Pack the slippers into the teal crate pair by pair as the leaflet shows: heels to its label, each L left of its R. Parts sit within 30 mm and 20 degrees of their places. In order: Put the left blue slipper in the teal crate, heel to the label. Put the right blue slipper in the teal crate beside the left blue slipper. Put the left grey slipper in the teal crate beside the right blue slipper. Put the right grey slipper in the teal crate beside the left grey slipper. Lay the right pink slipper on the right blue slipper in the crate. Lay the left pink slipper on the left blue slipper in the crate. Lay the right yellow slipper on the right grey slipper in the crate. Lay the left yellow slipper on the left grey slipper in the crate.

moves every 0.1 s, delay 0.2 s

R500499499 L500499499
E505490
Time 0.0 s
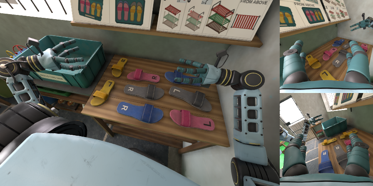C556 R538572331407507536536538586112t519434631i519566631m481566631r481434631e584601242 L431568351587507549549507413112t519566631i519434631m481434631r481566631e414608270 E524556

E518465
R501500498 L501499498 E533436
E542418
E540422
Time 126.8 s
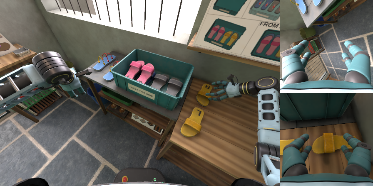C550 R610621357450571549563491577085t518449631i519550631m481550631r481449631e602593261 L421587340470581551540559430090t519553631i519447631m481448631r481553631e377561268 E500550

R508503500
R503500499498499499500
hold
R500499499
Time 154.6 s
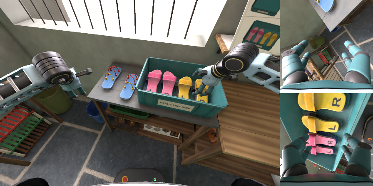C550 R571592341492592539484538409085t518449631i519550631m481550631r481449631e619549262 L421587340470581551540559430090t519553631i519447631m481448631r481553631e378561268 E500550

R502496459496491517500
R500498475497494511500
hold
hold
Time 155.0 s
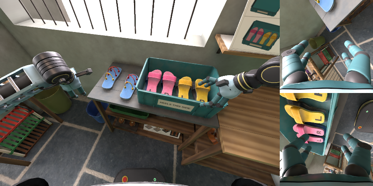C550 R571590326469589535487532406085t518449631i519550631m481550631r481449631e624548240 L421587340470581551540559430090t519553631i519447631m481448631r481553631e378561268 E500550

R500500499499500501500
hold
hold
hold
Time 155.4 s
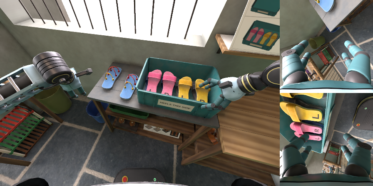C550 R571590323464587532488530405085t518449631i519550631m481550631r481449631e625547236 L421587340470581550540559430090t519553631i519447631m481448631r481553631e378561268 E500550

hold
hold
hold
hold
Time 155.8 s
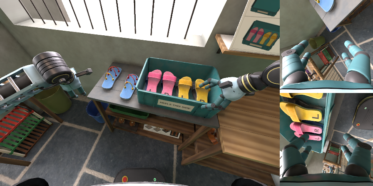C550 R571590323464587532488530405085t518449631i519550631m481550631r481449631e625548237 L421587340470581551540559430090t519553631i519447631m481448631r481553631e378561268 E500550

hold
hold
hold
hold
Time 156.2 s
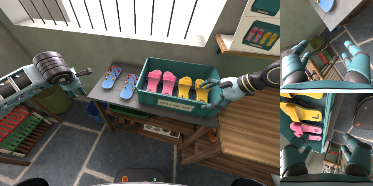C550 R571590323464587532488530405085t518449631i519550631m481550631r481449631e625547237 L421587340470581551540559430090t519553631i519447631m481448631r481553631e378561268 E500550

done
